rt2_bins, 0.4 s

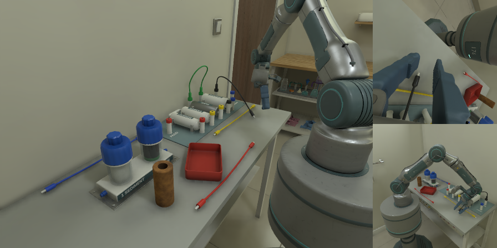R 449 -205 70, -49 23 -84, -53 69 50, 34. Base. Camera -206 664 508, 75 -48 -46, -54 -84 0

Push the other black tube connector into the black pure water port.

0 152 138 113 129 122 125 177 128 128 128
